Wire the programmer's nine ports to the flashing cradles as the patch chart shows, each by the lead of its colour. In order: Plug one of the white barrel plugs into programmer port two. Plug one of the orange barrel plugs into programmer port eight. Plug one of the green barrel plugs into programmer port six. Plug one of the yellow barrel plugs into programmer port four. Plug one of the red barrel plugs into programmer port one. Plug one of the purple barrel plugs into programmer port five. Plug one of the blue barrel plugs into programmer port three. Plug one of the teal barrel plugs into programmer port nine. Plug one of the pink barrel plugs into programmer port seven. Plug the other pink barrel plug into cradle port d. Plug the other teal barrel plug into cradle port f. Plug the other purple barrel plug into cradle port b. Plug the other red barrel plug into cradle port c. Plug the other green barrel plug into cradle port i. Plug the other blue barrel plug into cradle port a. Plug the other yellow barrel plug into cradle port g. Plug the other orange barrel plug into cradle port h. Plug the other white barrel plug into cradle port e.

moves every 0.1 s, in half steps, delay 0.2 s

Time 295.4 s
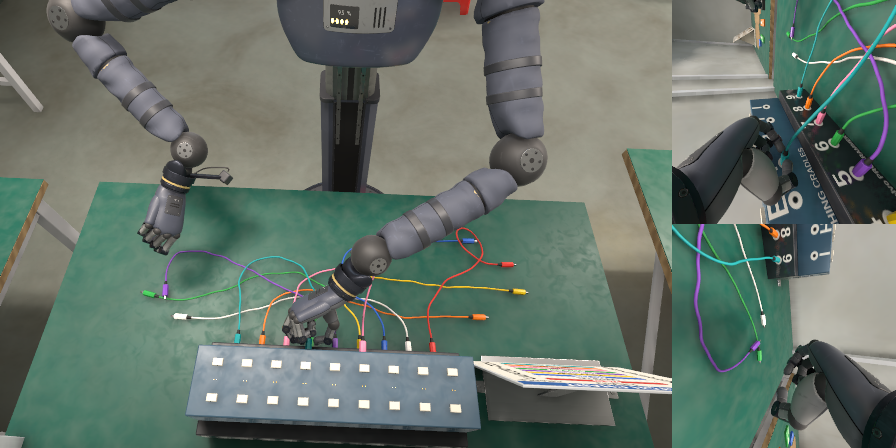C561 R403717363432572486521501402010t517529606i518565608m507543574r490540566l479539560e380635439 L490712303495567426600500494007t521468607i518438608m507455562r490457556l478458551e583655371

R499504487500478500500 L508474520m500500506r501503504l501502504
R499506484500472500500 L514468530t499500500m499500506r500502504l501500505
R499508482499468499500 L531466542t499500500i500501500r500501505
R499508482499466499500 L549468553500496500500m500501503
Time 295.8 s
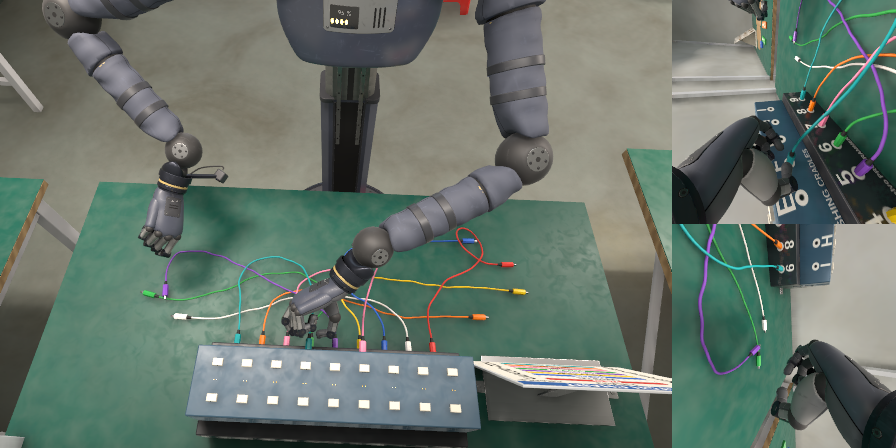C561 R403718361434572478533501406010t517529606i518565608m507543574r490540566l479539560e380633439 L491708306495568426600500493010t519471606i518435607m507456570r490460562l478461555e585655372

R499506482500464500500 L570478558501486501500l500500502
R501506483500462500500 L587486556501476501500m500500501
R501506483499464499500 L595494551501470501500
R499506484500464500500 L597498544500468500500
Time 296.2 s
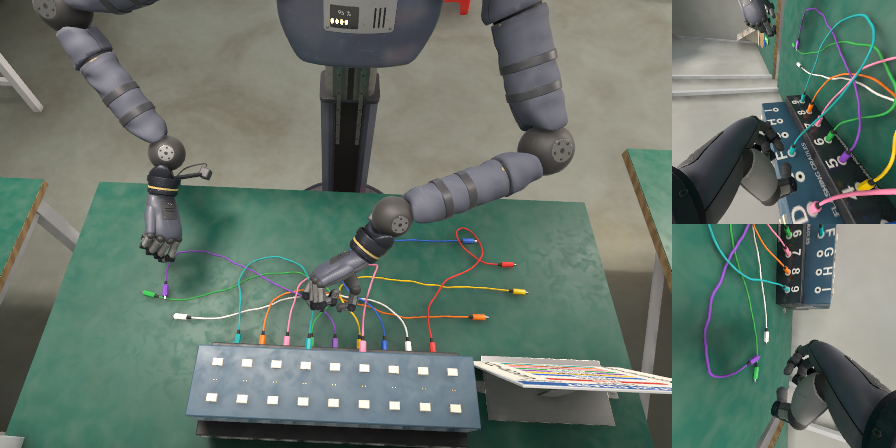C561 R403719356442572461556500417010t517529606i518565608m507543574r490540566l479539560e378629438 L502702318499568427600501500010t518471606i518436607m506457574r490460566l479461559e598657379

R498506483500464500500 L599502537500466500500e558510569
R498506483499464499500 L599502531503464500500
R501506486499468499500 L588504525503466500500
R500504489500474500500e503508503 L576504520500472500500
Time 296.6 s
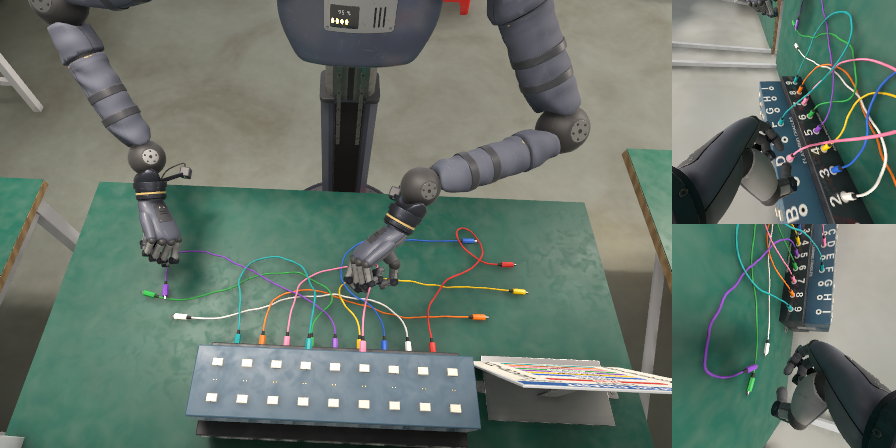C561 R403721352455572447576500435010t517529606i518565608m507543574r490540566l479539560e377626438 L524702327516569429597502524010t518471606i518436607m506457574r490460566l478461560e612661395

R500504489500476500500e502506496 L567504517500474500500
R500504489500478500500 L563504515500476500500
R499504490500480500500 L557506515501476499500
R499502490500480500500 L557506515501478499500
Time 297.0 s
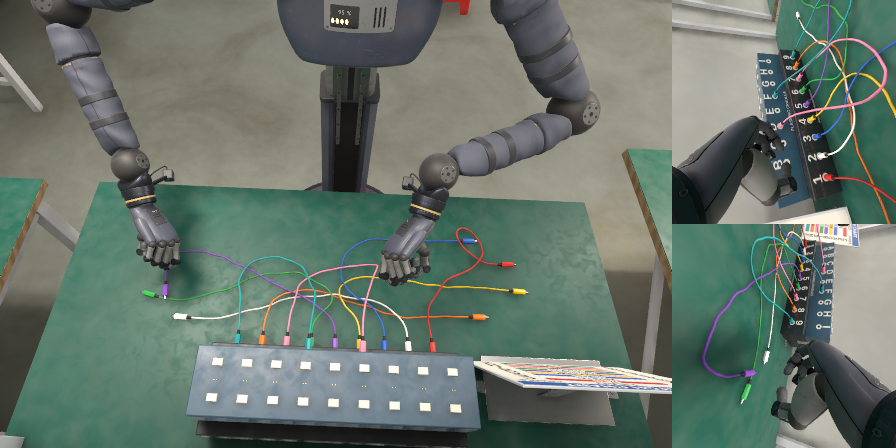C561 R404722349466572439588500452010t517529606i518565608m507543574r490540566l479539560e377627439 L541702332530569435590502543010t518471606i518436607m506457574r490460566l478461560e620661406

R500502489501476499500 L566506516500474500500
R501504486501470499500 L583510519501468501500
R499506484500466500500 L595514524503464500500
R502508485500464500500 L601516527501462499500e531476540
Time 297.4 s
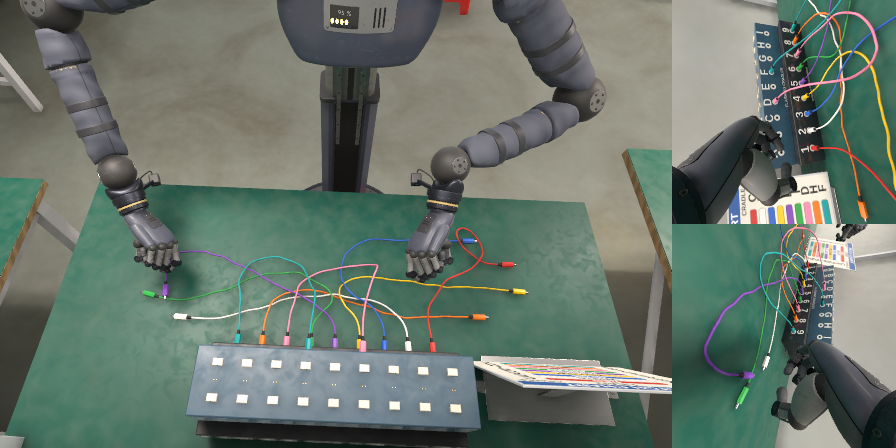C561 R404722346477572434594500467010t517529606i518565608m507543574r490540566l479539560e377625432 L555703336541570442581502559010t518471606i518436607m506457574r490460566l478461560e625660414

R502510485501464499500e506498448 L599518528500462500500e530474535
R502510485501464499500e510492434 L595520527501464501500
R499506482501466499500e513490431 L592524527503466500500
R497506481501470501500e514498438 L596528528503466500500
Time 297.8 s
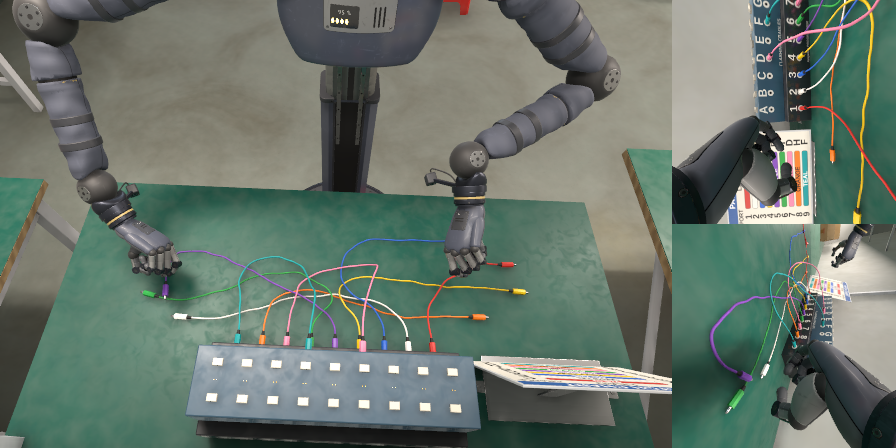C561 R405724343495572431600500493010t517529606i518565608m507543574r490540566l479539560e378624423 L577707342555571456561502579010t518471606i518436607m506457574r490460566l478461560e632654423

R498506483501474501500e517500444 L595530530503468500500
R500506489500480500500e516502455 L585530531501472499500
R500502492500486500500 L571528527500478500500
R499502496 L551522521500484500500
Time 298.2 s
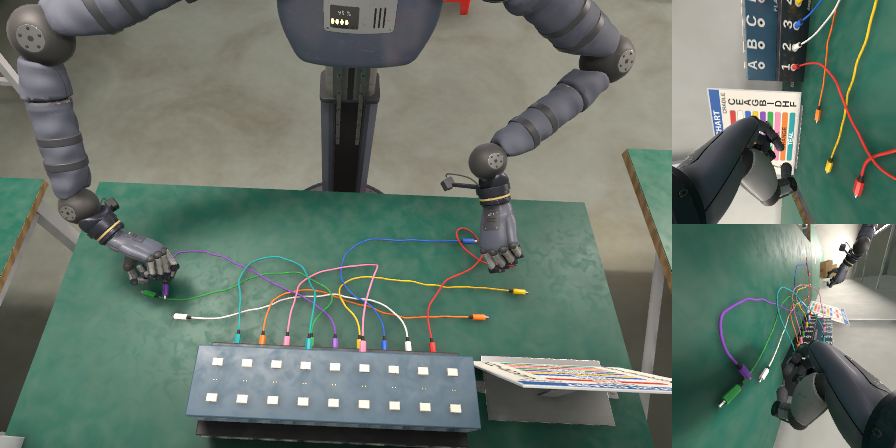C561 R405725339510572431599500514010t517529606i518565608m507543574r490540566l479539560e381623410 L597713349563572472541500591010t518471606i518436607m506457574r490460566l478461560e637648429

L533514513501490499500
L515508508
L504502502500498500500
hold
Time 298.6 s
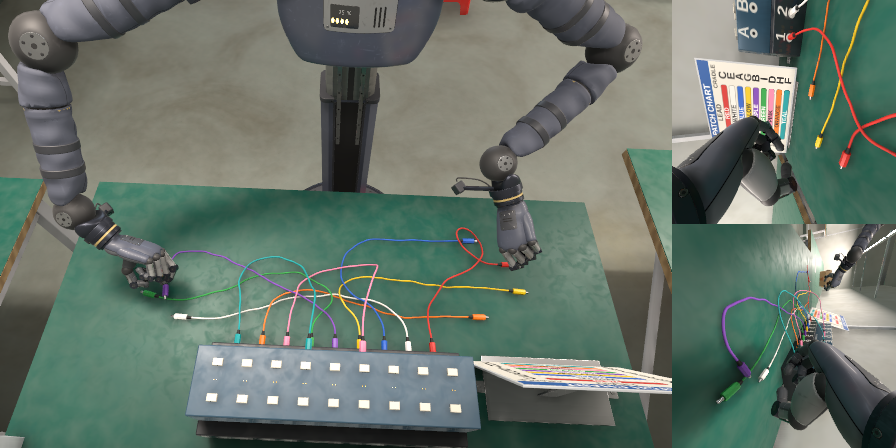C561 R405726338513572432598500518010t517529606i518565608m507543574r490540566l479539560e382623406 L607717354566572479531500595010t518471606i518436607m506457574r490460566l478461560e639645432

hold
R500516508500498500500
R499532517e511516485
R499544520500496500500e518526475
R495548515e522534477
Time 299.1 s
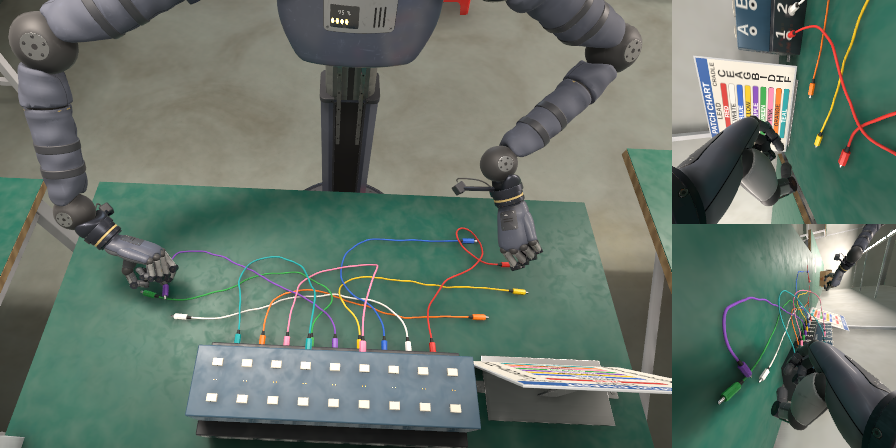C561 R405727339513572432598500519010t517529606i518565608m507543574r490540566l479539560e383624406 L608717354566572479530500595010t518471606i518436607m506457574r490460566l478461560e639645432

R498546513500498500500e523536481
R498536507500498500500e520534487
R500530503
R501530501
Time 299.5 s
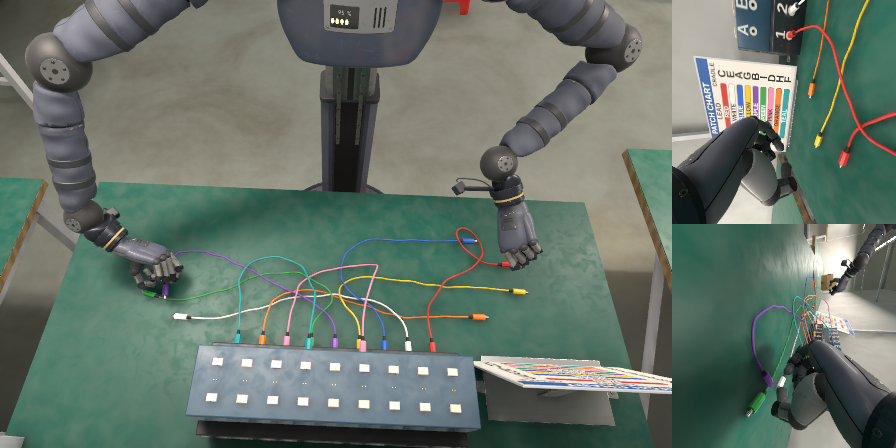C561 R404737342515572432598500521010t517529606i518565608m507543574r490540566l479539560e387631401 L607717353566572479530500595010t518471606i518436607m506457574r490460566l478461560e639645432

R501524501
R500518500
hold
hold
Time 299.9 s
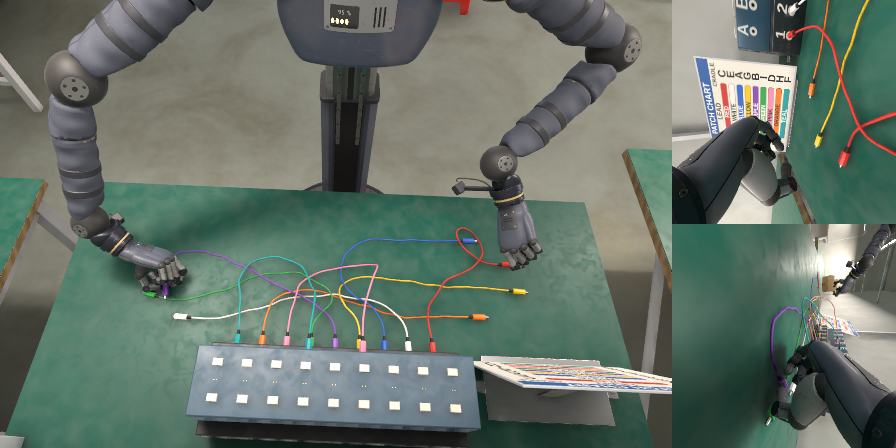C561 R404743343515572432598500522010t517529606i518565608m507543574r490540566l479539560e391637399 L607717354566572479530500595010t518471606i518436607m506457574r490460566l478461560e639645432

hold
hold
R499506501t500505500i500495500
R499510501
R499512501t501504500
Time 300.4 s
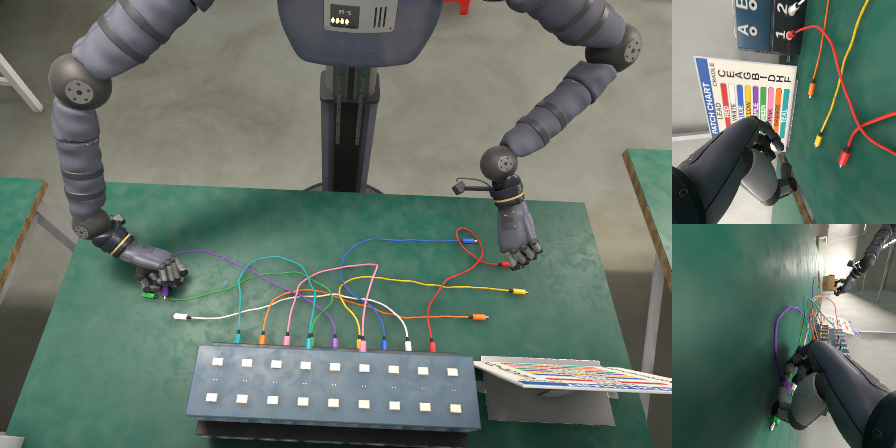C561 R404744343515572432598500521009t517529606i518564608m507543574r490540566l479539560e392638399 L608717354566572479530500595010t518471606i518436607m506457574r490460566l478461560e639645432

R496514501t501502500i501495500
R494516500
R493518501t501499501
R493518501t501496501
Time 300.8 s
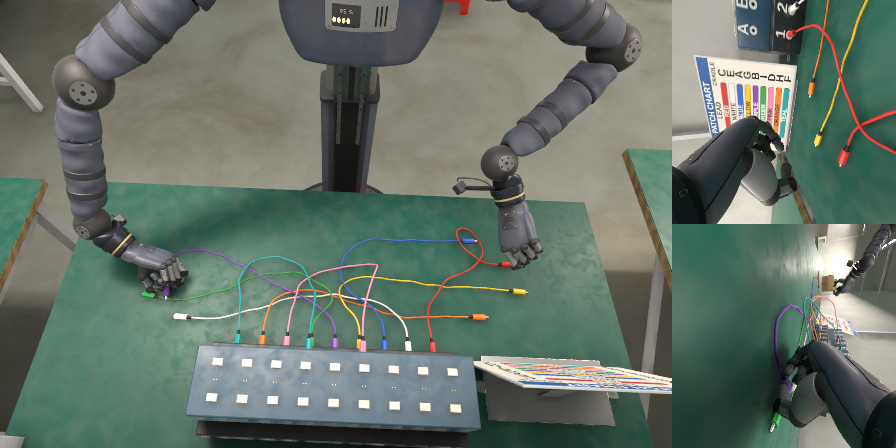C561 R405744343515572432598499521004t517534606i518562607m507543574r490540566l479539560e392639399 L608718354566572479530500595010t518471606i518436607m506457574r490460566l478461560e639645432

hold
hold
R491520502t501502500i500498500
Rt502511496i502490496m500500498r500500498l500501498
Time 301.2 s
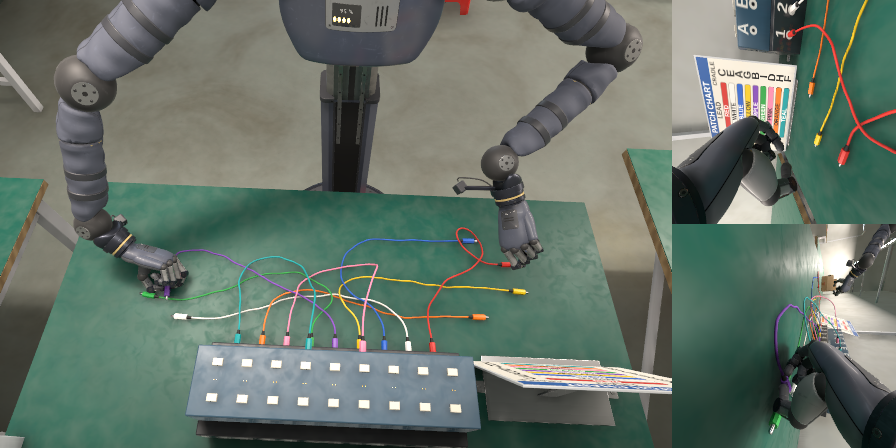C561 R406744343516572432598499521004t517533605i518561607m507543574r490540566l479539560e393640399 L608718354566572479530500595010t518471606i518436607m506457574r490460566l478461560e639645432

R491518502t503519491i503483491m500500497r500500497l500500497
Rt503519489i504481489m500500497
Rm500500497r500500497l501500498
Rm500500497r500500497l501501498
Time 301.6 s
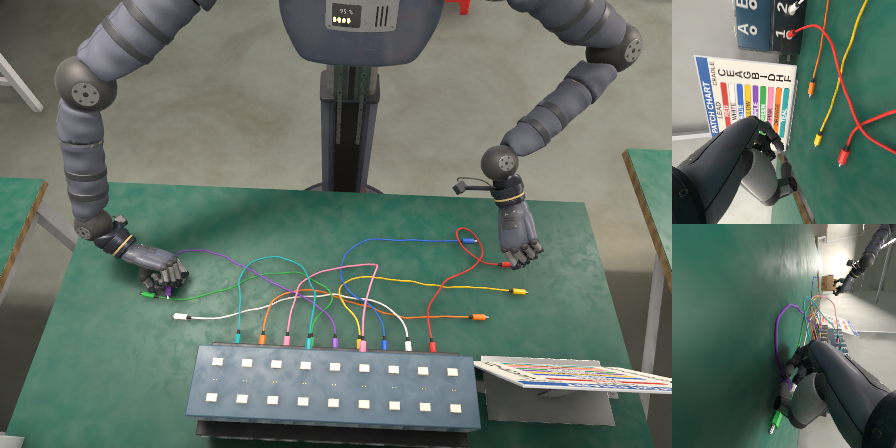C561 R406744342516572432598499521001t517536604i519561606m507543573r490540564l479539558e393640399 L608718354566572479530500595010t518471606i518436607m506457574r490460566l478461560e639645432

Rt504518489m500500497l501501498
Rm500500497r500500497l500500498
R497504497500500500500m500500497l500500498
R497504497501500501500e500494492
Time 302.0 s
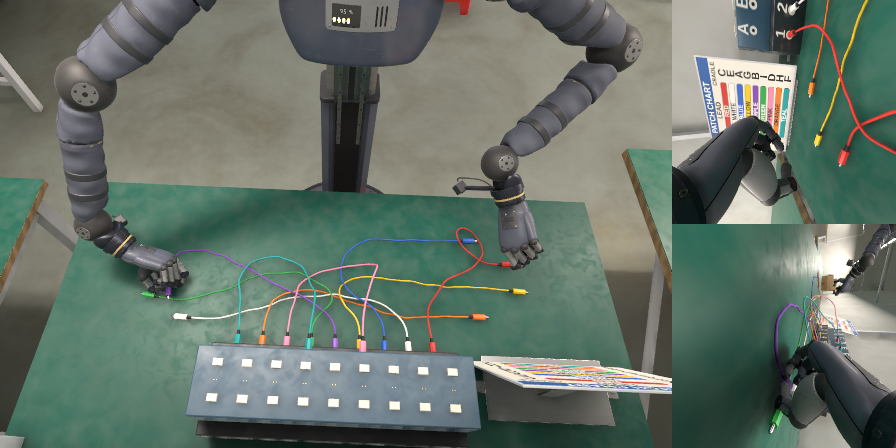C561 R405744342516572432598499521000t516537605i518561606m507543569r490540561l479540555e393640399 L608718354566572479530500595010t518471606i518436607m506457574r490460566l478461560e639645432

Rm500500497r500501497l500501498e505494487
hold
R496508501
R494510505m500501499r499501499l500501499
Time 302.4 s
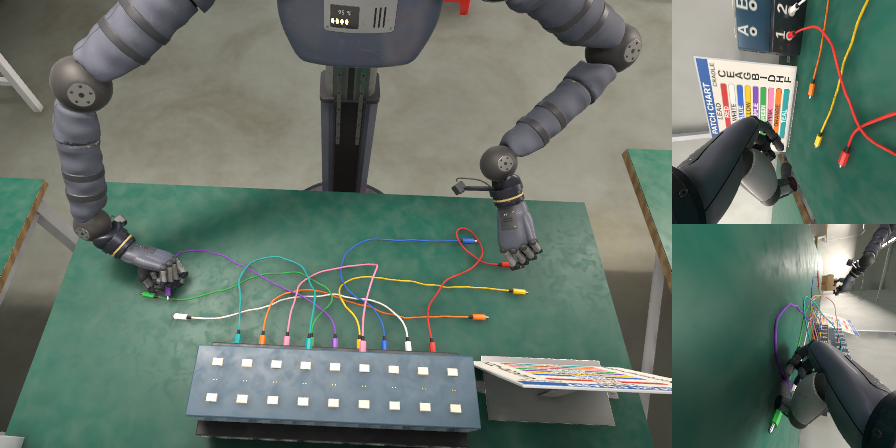C561 R405744342515572433598499521000t517537605i518561606m507543565r490540558l479540553e392638398 L607717354566572479531500595010t518471606i518436607m506457574r490460566l478461560e639645432

R493506507
R497500508e497490497
R504490516m500501499r500502499
R516478523499498501500
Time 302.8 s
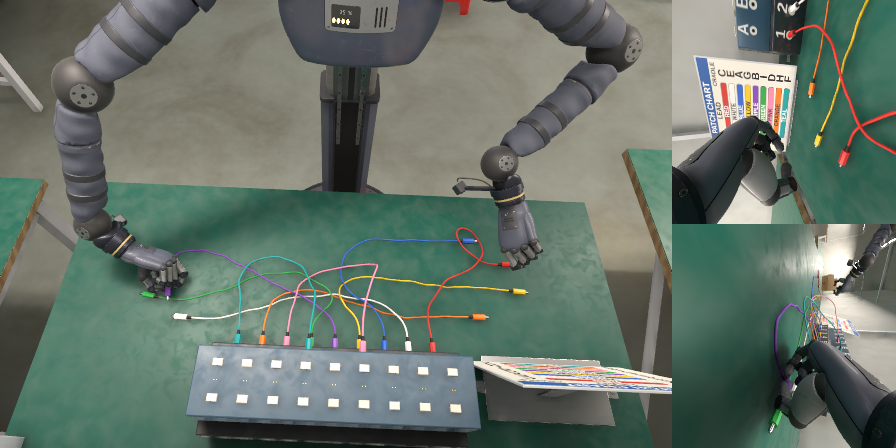C561 R405744342515572432598499521001t517537605i518561606m507544563r490542556l478541551e393638397 L608717354566572479530500595010t518471606i518436607m506457574r490460566l478461560e639645432

R532470541t502515490i503484491
R550470557500498500500t500511492i502488494m500501498r500501499l500501499
R564474569503498500500t499507495i501492497
R572480575503498500500m500500499
